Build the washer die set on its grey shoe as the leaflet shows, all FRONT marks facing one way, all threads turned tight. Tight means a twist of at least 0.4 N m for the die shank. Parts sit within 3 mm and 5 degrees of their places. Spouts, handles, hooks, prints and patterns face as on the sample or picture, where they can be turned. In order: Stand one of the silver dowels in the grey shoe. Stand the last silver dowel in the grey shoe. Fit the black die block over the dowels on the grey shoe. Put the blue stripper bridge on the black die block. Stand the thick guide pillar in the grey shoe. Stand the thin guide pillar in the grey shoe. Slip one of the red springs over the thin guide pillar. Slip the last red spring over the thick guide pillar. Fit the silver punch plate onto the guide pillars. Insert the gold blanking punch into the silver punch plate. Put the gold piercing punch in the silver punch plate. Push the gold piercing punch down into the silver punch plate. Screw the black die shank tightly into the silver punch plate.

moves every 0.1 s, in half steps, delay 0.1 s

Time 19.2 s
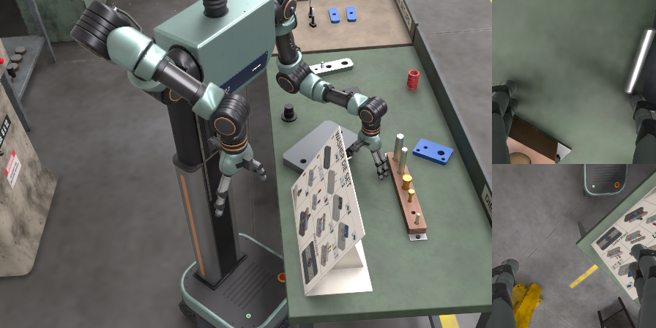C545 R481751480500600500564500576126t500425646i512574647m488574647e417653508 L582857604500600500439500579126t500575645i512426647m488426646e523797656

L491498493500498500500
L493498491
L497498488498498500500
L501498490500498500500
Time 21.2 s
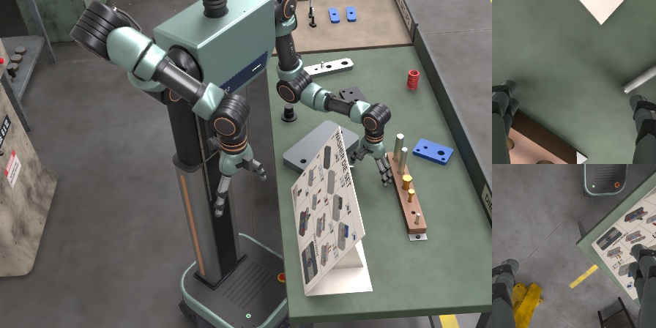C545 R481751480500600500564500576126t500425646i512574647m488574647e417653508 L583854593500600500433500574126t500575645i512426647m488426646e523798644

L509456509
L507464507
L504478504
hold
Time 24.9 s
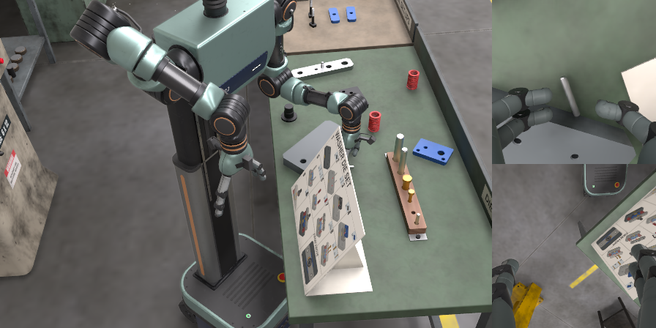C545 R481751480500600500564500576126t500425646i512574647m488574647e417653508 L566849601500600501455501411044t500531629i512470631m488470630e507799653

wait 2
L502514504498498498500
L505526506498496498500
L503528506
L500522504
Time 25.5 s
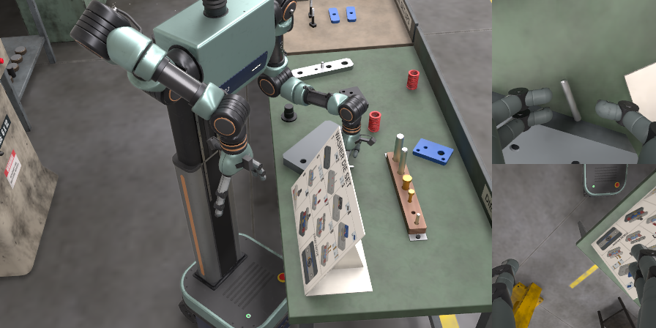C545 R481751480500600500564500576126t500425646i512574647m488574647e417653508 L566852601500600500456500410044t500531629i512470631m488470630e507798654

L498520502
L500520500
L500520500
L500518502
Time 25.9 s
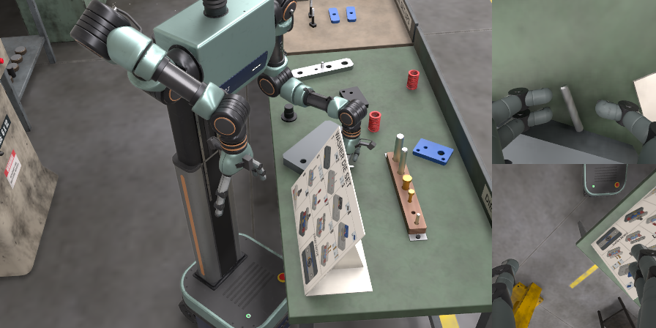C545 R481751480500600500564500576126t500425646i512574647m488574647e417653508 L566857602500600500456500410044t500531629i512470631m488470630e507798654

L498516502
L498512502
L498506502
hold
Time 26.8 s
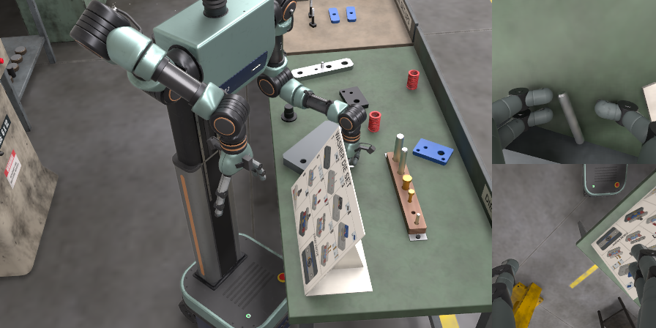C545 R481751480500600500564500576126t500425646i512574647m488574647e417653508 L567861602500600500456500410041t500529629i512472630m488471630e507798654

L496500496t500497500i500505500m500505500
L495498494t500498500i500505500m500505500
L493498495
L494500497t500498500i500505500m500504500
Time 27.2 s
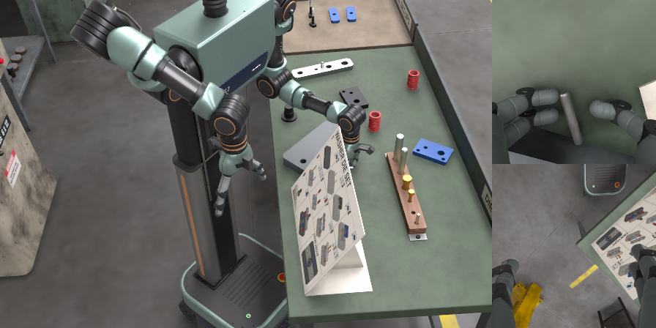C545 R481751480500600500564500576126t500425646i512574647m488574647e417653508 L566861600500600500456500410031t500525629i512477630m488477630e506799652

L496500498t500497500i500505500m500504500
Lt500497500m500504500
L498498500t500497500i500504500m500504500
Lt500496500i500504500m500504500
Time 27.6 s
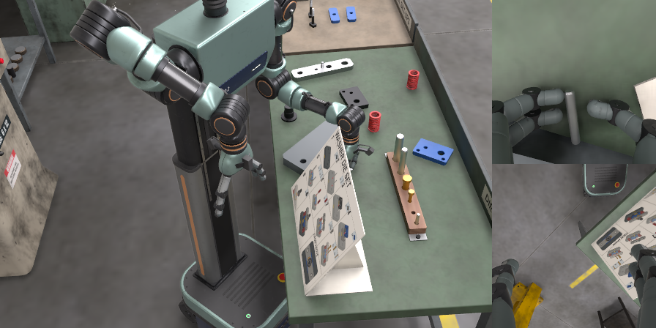C545 R481751480500600500564500576126t500425646i512574647m488574647e417653508 L565861600500600500456500410023t500522629i512482630m488481630e505799652

Lt500496500i500504500m500504500
Lt500496500i500504500m500504500
Lt500496500i500504500m500504500
Lt500496500i500504500m500504500
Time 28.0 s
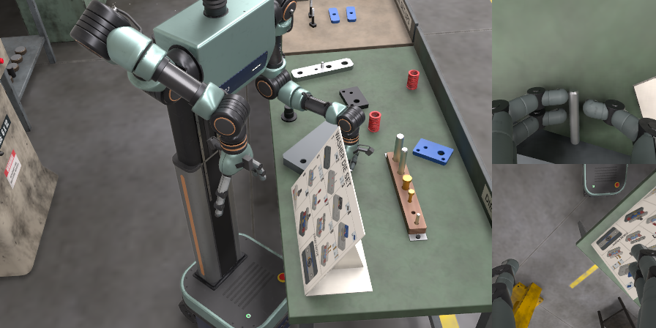C545 R481751480500600500564500576126t500425646i512574647m488574647e417653508 L565861599500600500456500410015t500518629i512487630m488486630e505799651

Lt500496500i500504500m500504500
Lt500496500i500505500m500504500
Lt500501500i500500501m500504500
Li500499500m500504501
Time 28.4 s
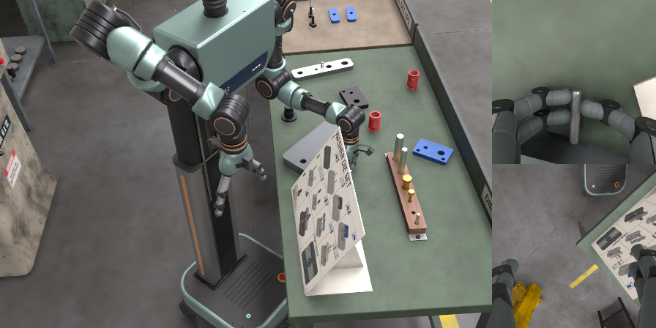C545 R481751480500600500564500576126t500425646i512574647m488574647e417653508 L565861599500600500456500410007t500514630i512490631m488490630e505799651

Lt500499499i500501499m500500499
L500494502t500495498i500503498m500501499
L502488502t500494497i500504498
L502482500t500495498m500502499
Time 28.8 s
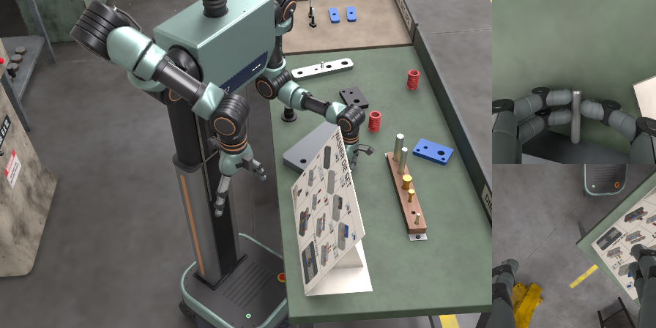C545 R481751480500600500564500576126t500425646i512574647m488574647e417653508 L565860599500600500456500410006t500514629i512491630m488491630e505799651

L502478500i500503499
L500466502m500503499
L500454504496502500500
L499444510482516506500i500504499
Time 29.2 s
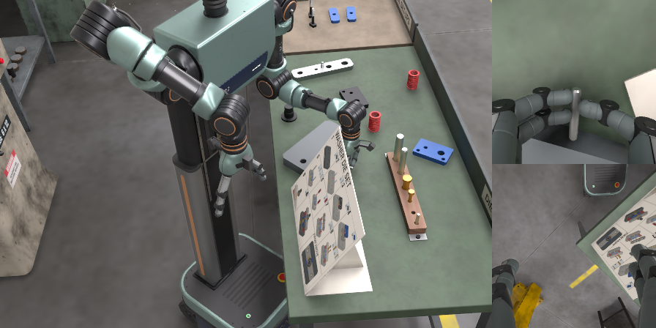C545 R481751480500600500564500576126t500425646i512574647m488574647e417653508 L566854599500600500456500410005t500513629i512491630m488491630e506799651

L498440518467534511500
L495448529457542510500
L493460535453544508500
L491468535450542506500
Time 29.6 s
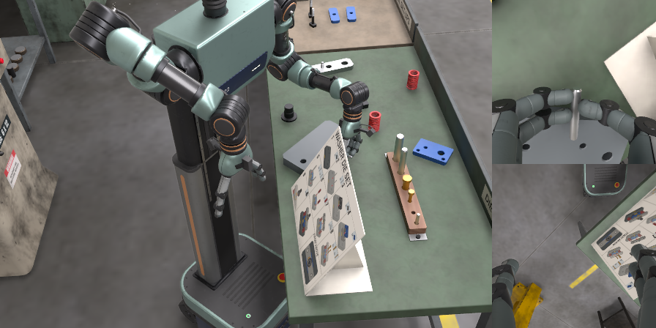C545 R481751480500600501564499576126t500425646i512574647m488574647e417653507 L565844602493597477437478425005t500513629i512491631m488491631e515794671

L491472533450540504500
L491476531452538500500
L491482531453534496500
L493486529455530496500
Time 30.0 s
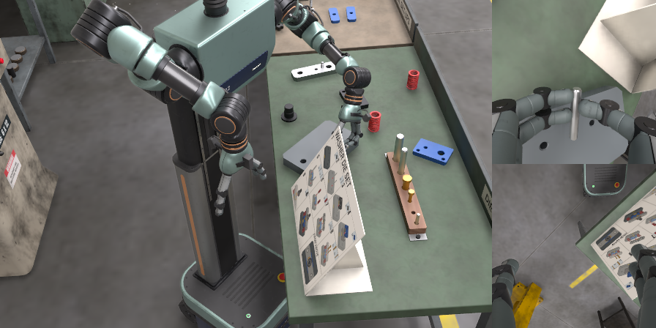C545 R481751481500600500564500576126t500425646i512574647m488574647e417653507 L563838608480584450420456458005t500513629i512491631m488491631e532770700

L493488529455526494500
L493488529455524492500
L493490529457522490500
L492492527457522488500
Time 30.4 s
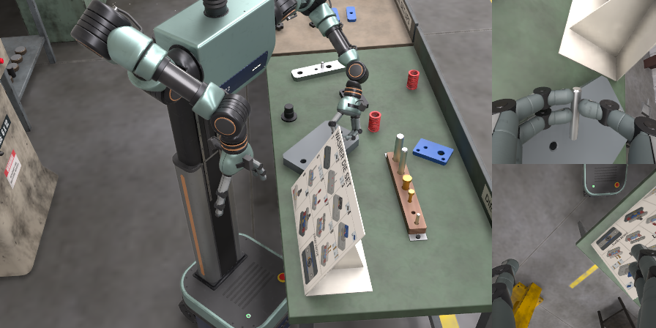C545 R481751481500600500564500576126t500425646i512574647m488574647e417653507 L561836614472567431413452489005t500513629i512491631m488491631e540753709

L490492527452522484500
L488492527448520483500m500503498
L489492529444518479500
L489496531438518475500
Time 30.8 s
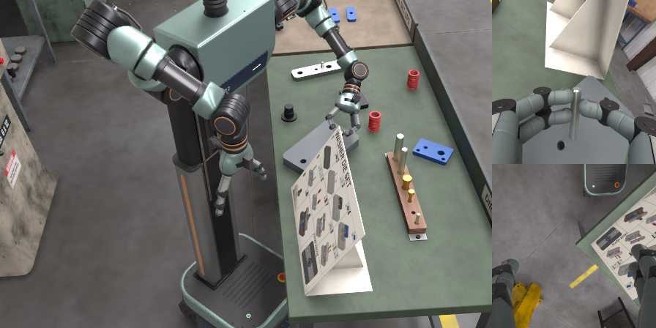C545 R481751481500600500564500576126t500425646i512574647m488574647e417653507 L559834619467544416409462516005t500513629i512491631m488491631e536755709

L489500531433516474500
L490504527435512474500
L491512517450506478500
L495516507467504485500
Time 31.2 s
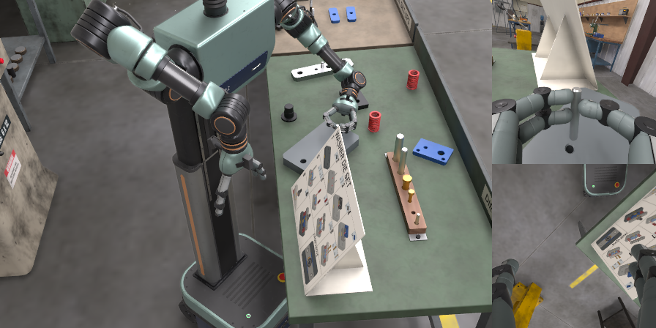C545 R481751481500600500564500576126t500425646i512574647m488574647e417653507 L558834625463509407407492536005t500513629i512491631m488491630e527770701

L496510502483502493500
hold
L496500502
hold
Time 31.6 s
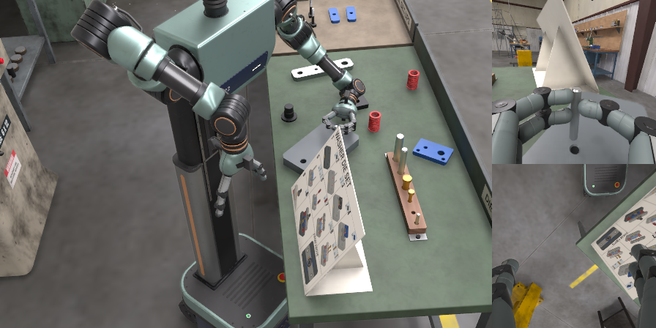C545 R481751480500600500564500576126t500425646i512574647m488574647e417653508 L558836625463501407407500537005t500513629i512491631m488491630e526778694

hold
hold
L498504504
L497508506
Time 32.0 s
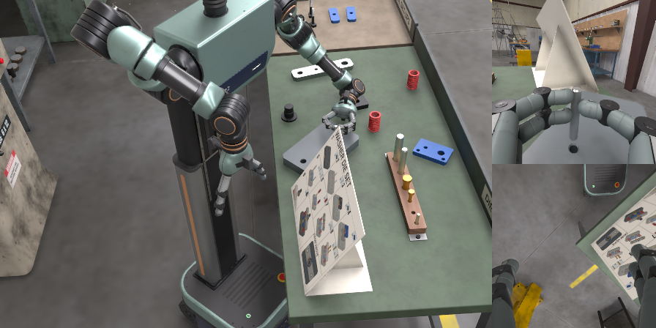C545 R481751481500600500564500576126t500425646i512574647m488574647e417653508 L557836626463501407407499537005t500513629i512491631m488491630e526778694

L497510506
L496510504
L496510502
L498508500
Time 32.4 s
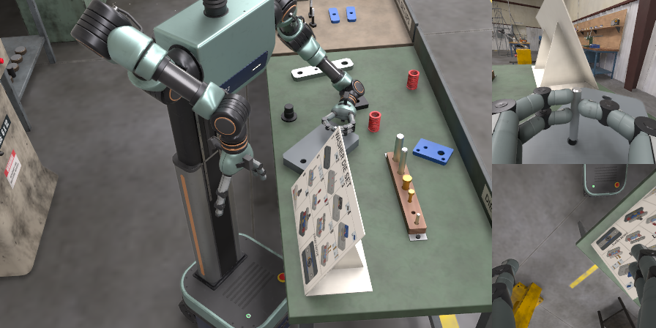C545 R481751481500600500564500576126t500425646i512574647m488574647e417653508 L557838627463501407407499537005t500513629i512491631m488491630e526779693

L498508500
L498506502
L498506502
L498506500
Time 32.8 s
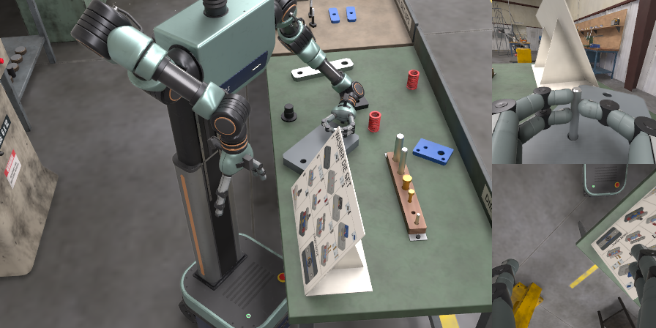C545 R481751481500600500564500576126t500425646i512574647m488574647e417653508 L557840627463501407407499537005t500513629i512491631m488491630e527781691

hold
hold
hold
Lt500498499i500503498
Lt500499500i500501500m500501500
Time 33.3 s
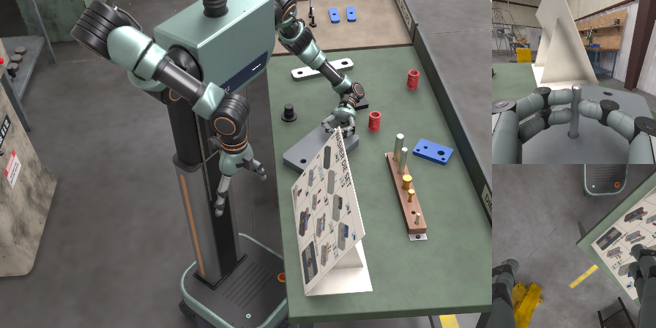C545 R481751481500600500564500576126t500425646i512574647m488574647e417653507 L557841627463501407407500537005t500513629i512491631m488491630e527781690

Lt500501500i500499500m500499500
L498498502t500502500i500497500m500497500
Lt500504500i500496500m500496500
Lt500508500i500490500m500491500
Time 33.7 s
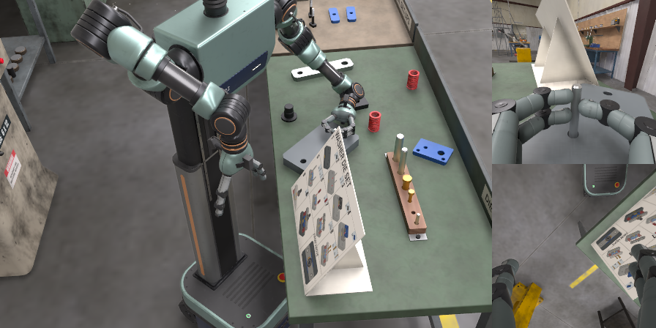C545 R481751481500600500564500576126t500425646i512574647m488574647e417653507 L557841627463501407407499537005t500513630i512491631m488491631e527781690

Lt500510501i500487500m500488500
Lt500508500
Lt500504500i500494500
hold
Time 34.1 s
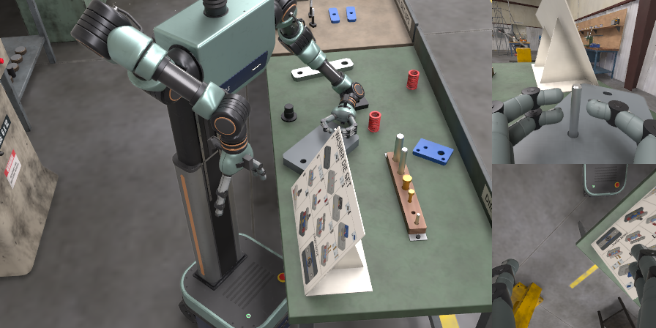C545 R481751481500600500564500576126t500425646i512574647m488574647e417653508 L557841627463501407407499537023t500522630i512481631m488482630e527781690

hold
hold
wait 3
L499496506
L501490510
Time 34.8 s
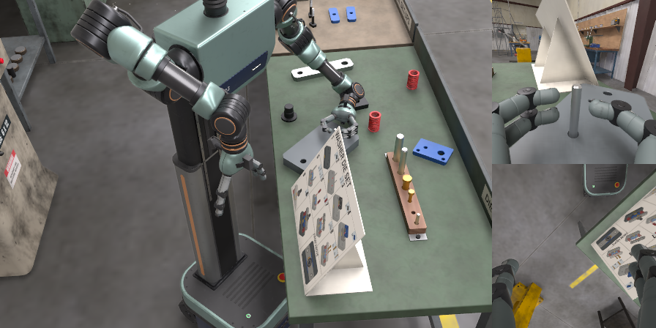C545 R481751481500600500564500576126t500425646i512574647m488574647e417653508 L557841627463501407407499537030t500524630i512477631m488477630e527781690

L503482516
L506472520
L506458518498500498500
L501452512
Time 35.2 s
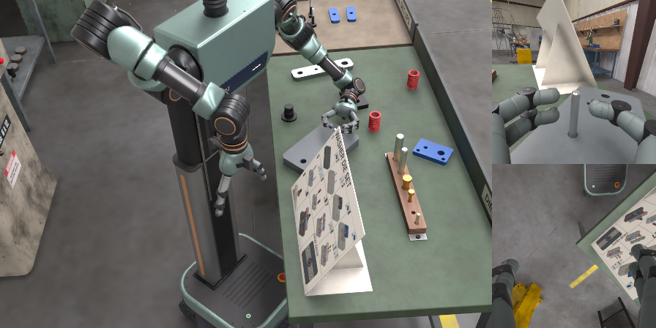C545 R481751481500600500564500576126t500425646i512574647m488574647e417653508 L558838629463501407407499537030t500524630i512477631m488477630e528778694

L499456506
L498466502
L498480500
hold
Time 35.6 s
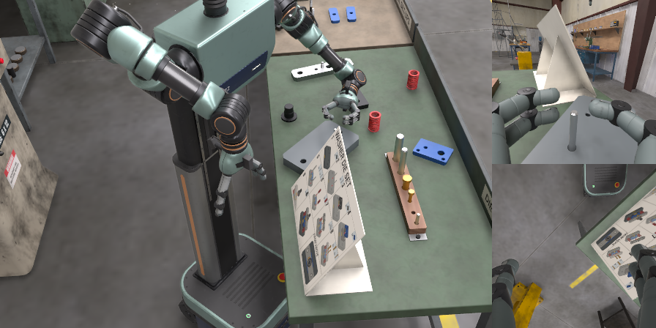C545 R481751481500600500564500576126t500425646i512574647m488574647e417653507 L559829631463501407407500537030t500524630i512477631m488477630e528771701

hold
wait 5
L498500500t500502502i500498502m500498502
Lt500512511i500487511m500487511
Lt500529517i500468517m500469517
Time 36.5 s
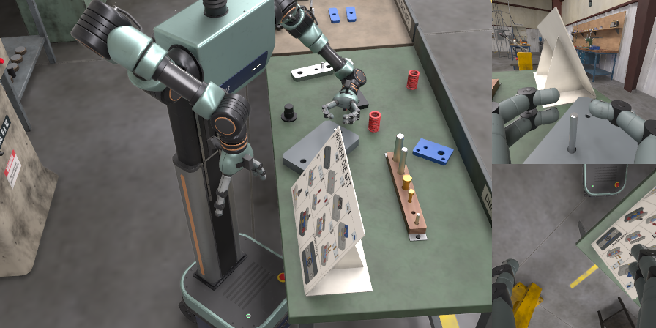C545 R481751481500600500564500576126t500425646i512574647m488574647e417653508 L559829631463500407407500537030t500525630i512477631m488477631e528771701

Lt500543514i500460514m500460515
Lt500538506i500465506m500465507
hold
Lt500511498i500487498m500488498
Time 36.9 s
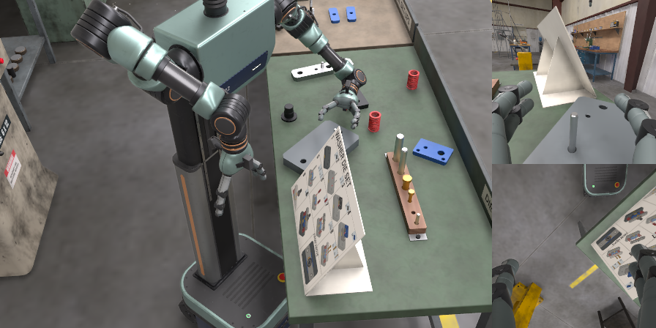C545 R481751481500600500564500576126t500425646i512574647m488574647e417653508 L559829631463500407407500537109t500564648i512439648m488438648e528771701

hold
hold
L508482497505500491500t500491500i500509500m500508500
L521470490512502479500t500488500i500512500m500512500
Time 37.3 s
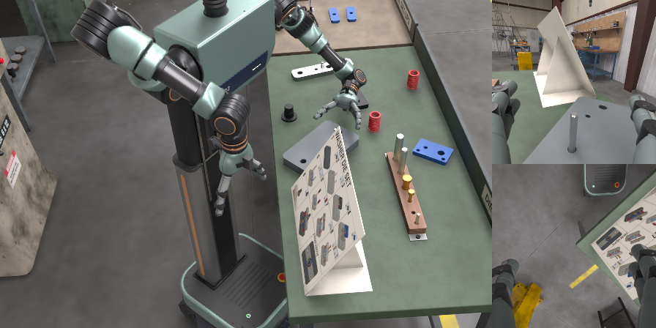C545 R481751481500600500564500576126t500425646i512574647m488574647e417653508 L559829631463500407407500537126t500575646i512427647m488427647e528771701

L546470480521504464500t500489500i500512500m500511500
L568478472524506456500t500491499i500510499m500510499
L579484467526508454500t500493500i500511500m500510500
L577490465526508454500t500494500i500511500m500511500
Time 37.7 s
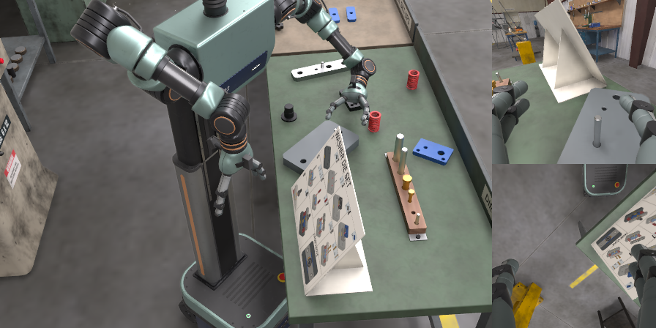C545 R481751481500600500564500576126t500425646i512574647m488574647e417653508 L568824627463521410410516541105t500562646i512440647m488440647e538758707

L558492473523508462500t500494500i500512500m500512500
L537492483517508470500t500493500i500512500m500511500
L517494492511506483500t500493500i500512500m500511500
L502496500503502494500t500492500i500512500m500512500
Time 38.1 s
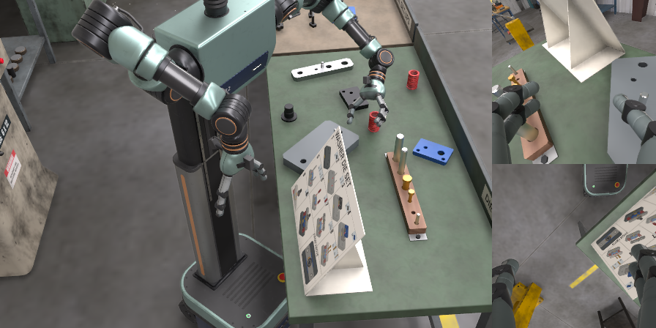C545 R481751480500600500564500576126t500425646i512574647m488574647e417653508 L581823621466545417420533551084t500554646i512454647m488453647e549749706

Lt500492500i500512500m500512500
Lt500491500i500512500m500512500
Lt500491500i500512500m500512500
Lt500491500i500512500m500512500 B503499494
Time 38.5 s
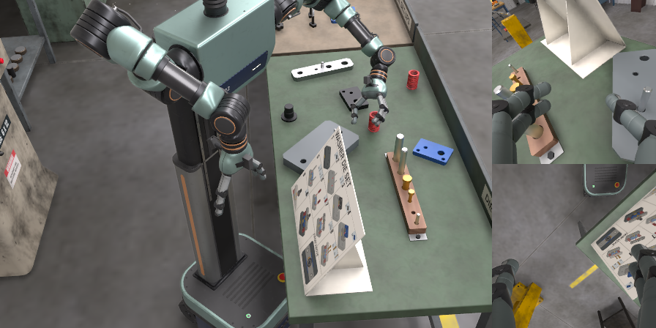C545 R481751481500600500564500576126t500425646i512574647m488574647e417653508 L582823621467547419422534552061t500545646i512467647m488466647e550747706

Lt500489500i500512500m500513500 B510497481
Lt500488500i500505500m500506500 B520494463
Lt500487500i500505500m500506500 B528491448
Lt500487500 B533489437
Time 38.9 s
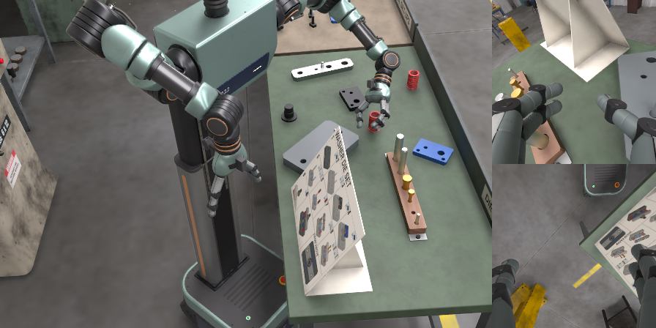C545 R477751479500600500567500574126t500425646i512574647m488574647e414653506 L583823616464547419423534554039t500535646i512479647m488478647e557748698

Lt500495498i500505498m500506498 B536487431
Lt500498500i500501500m500501500 B537487430
Lt500495499i500503499m500503499 B534488435
Lt500485495i500509497m500509497 B527490446
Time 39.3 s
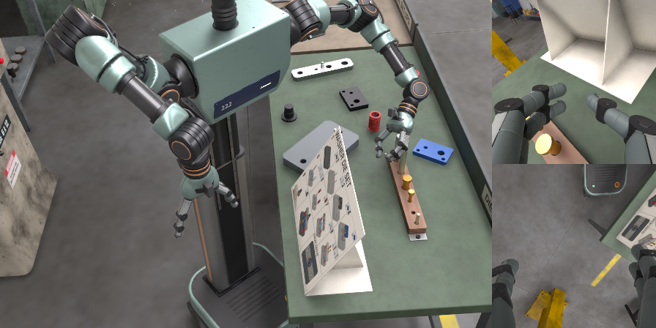C545 R459751461500600500581500558126t500425646i512574647m488574647e403654503 L591823573448547429437534569023t500523645i512483646m488484646e580748664

Lt500499500i500499500m500499500 B520493461
Lt500500501 B511496477
hold
hold
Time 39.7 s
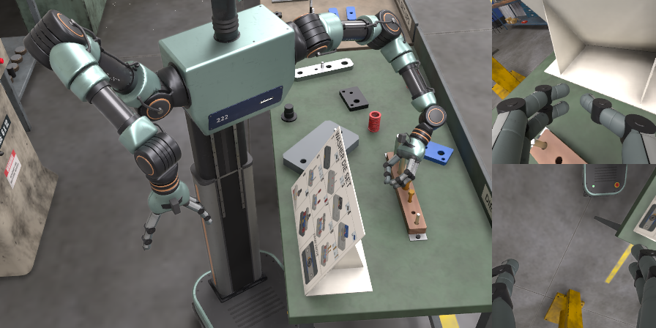C545 R445752454500600501588499548126t500425646i512574647m488574647e394654503 L590823549439548436446534577015t500518644i512485645m488485646e591747640

hold
hold
hold
hold
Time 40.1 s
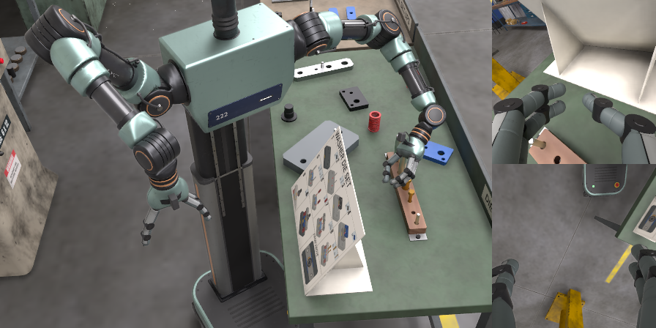C545 R445751456500600500588500548126t500425646i512574647m488574647e395653503 L590823551439547436446534577019t500519646i512482646m488483646e590747640

hold
hold
hold
hold
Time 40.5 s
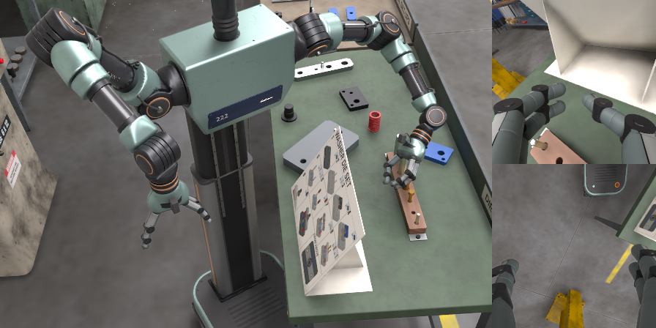C545 R445751454500600500588500548126t500425646i512574647m488574647e395653503 L590823549440547436445534577019t500519646i512482646m488483646e590748640

L510502493504510476500
L519508480510518453500
L527506469515524444500
L532504464516528446500
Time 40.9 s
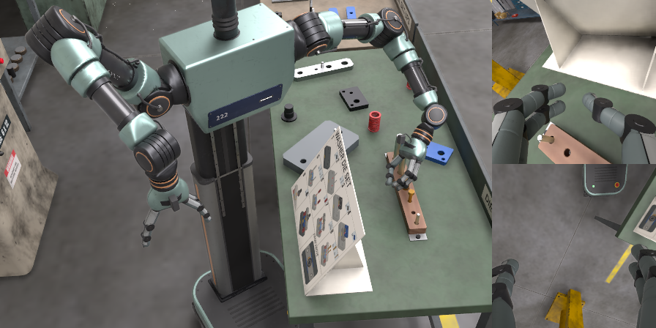C545 R445751455500600500588500548126t500425646i512574647m488574647e395653503 L592824548444559442457540581019t500519646i512482646m488483646e593744639

L536502464515530448500
L536504469516528452500
L537508471519530453500
L538512468522534454500
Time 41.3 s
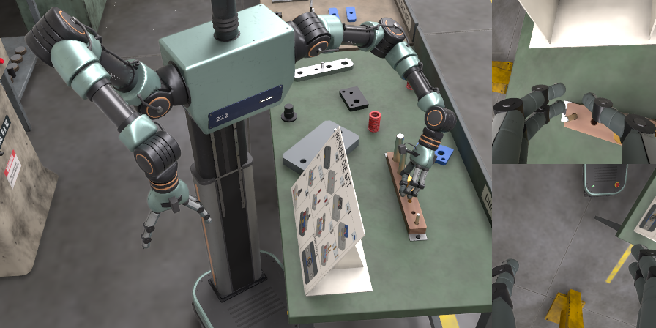C545 R445751454500600500588500548126t500425646i512574647m488574647e395653503 L600826541460582459490540591019t500519646i512482646m488483646e592753634

L540518463525540452500
L537528462528540453500
L525534470528536462500
L511538486521526474500
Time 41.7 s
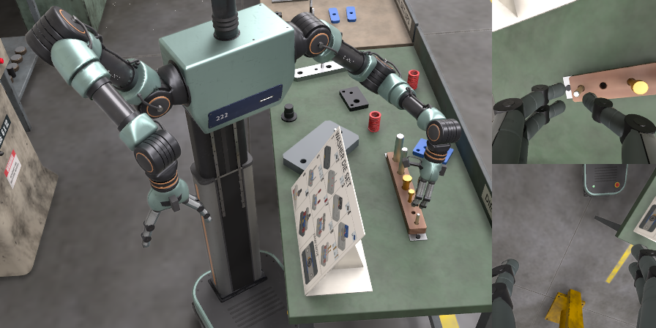C545 R445751455500600500588500548126t500425646i512574647m488574647e395653503 L609830534482597482525522594019t500519646i512482646m488483646e583776615

L502530499513514485500
hold
hold
L500500504
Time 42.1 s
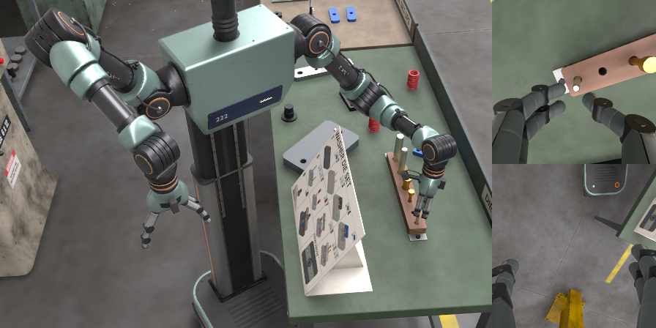C545 R445751454500600500588500548126t500425646i512574647m488574647e395653503 L611836531493600494538509592019t500519646i512482646m488483646e577784605

hold
hold
L499498498
L499498498
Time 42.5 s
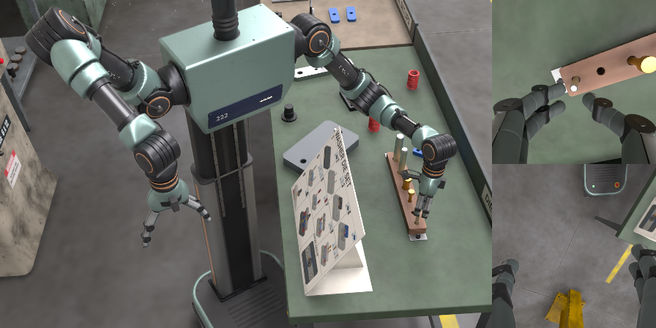C545 R445751455500600500588500548126t500425646i512574647m488574647e395653503 L611837532493600494538508592019t500519646i512482646m488483646e577784605

hold
L499498503
hold
hold
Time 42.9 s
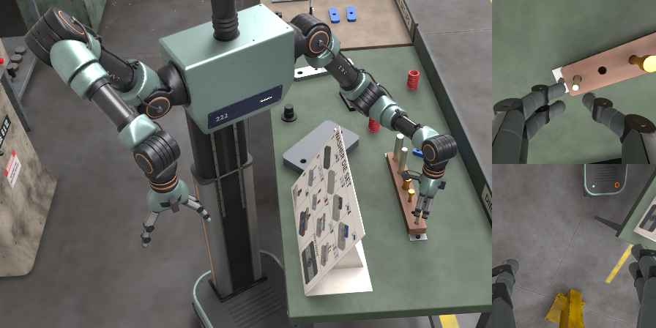C545 R445751455500600500588500548126t500425646i512574647m488574647e395653503 L611837531493600494538508592019t500519646i512482646m488483646e577784604

L496518502
L496536502500502500500
L495540504
L497530504
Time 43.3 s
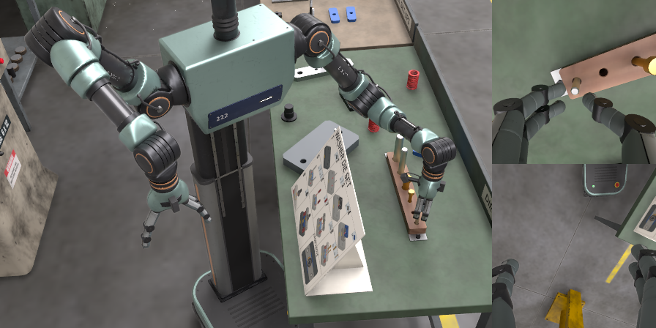C545 R445751455500600500588500548126t500425646i512574647m488574647e395653503 L611839532493600494539508592019t500519646i512482646m488483646e575785604

L497516504
hold
L501498502
hold
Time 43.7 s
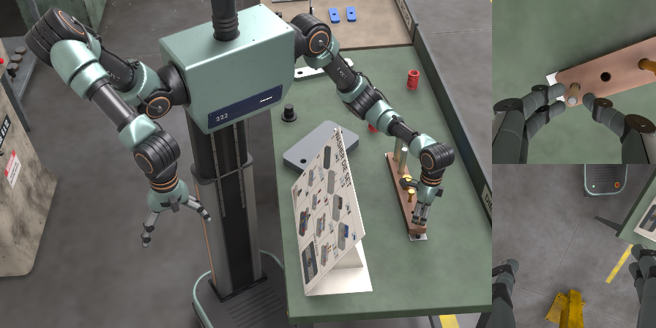C545 R445751455500600500588500548126t500425646i512574647m488574647e395653503 L611845532493600494539508592019t500519646i512482646m488483646e573786603

Lt500496500i500503500m500503500
Lt500495500i500504500m500504500
Lt500495500m500504500
Lt500495500i500504500m500504500
Lt500495500i500504500m500504500
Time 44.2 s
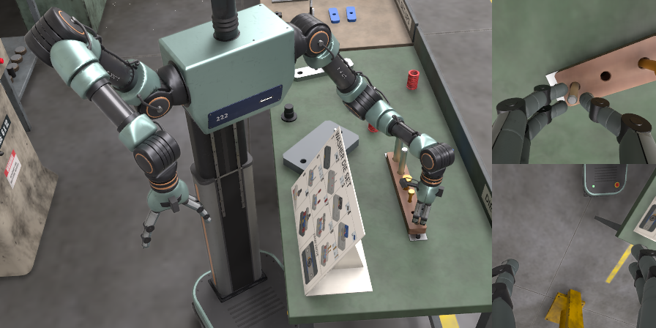C545 R445751455500600500588500548126t500425646i512574647m488574647e395653503 L611845532493600494539508592013t500515646i512485646m488485646e574786603

Lt500495500i500504500m500504500
Lt500495500i500504500m500504500
Lt500500499i500499500m500504500
Lt500501499m500505500
